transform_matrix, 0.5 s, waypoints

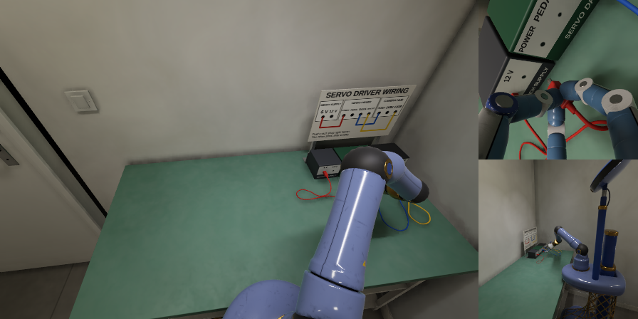R 563 -416 74, 76 8 -64, -64 -4 -77, 2, tips 0 -3 142, 11 4 145, -11 4 145. Base. Camera 22 141 751, 73 -9 -68, -12 -99 0
matrix: 0.084 -0.640 0.764 0.563 -0.996 -0.040 0.076 -0.416 -0.018 -0.767 -0.641 0.074; gripper: 0.002; thumb: 0.000 -0.003 0.142; index: 0.011 0.004 0.145; middle: -0.011 0.004 0.145
base: 0.000 0.000 0.000

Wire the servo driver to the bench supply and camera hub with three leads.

matrix: 0.007 -0.624 0.782 0.597 -1.000 0.001 0.009 -0.428 -0.007 -0.782 -0.624 0.061; gripper: 0.016; thumb: 0.000 -0.002 0.142; index: -0.023 -0.004 0.119; middle: 0.023 -0.005 0.119
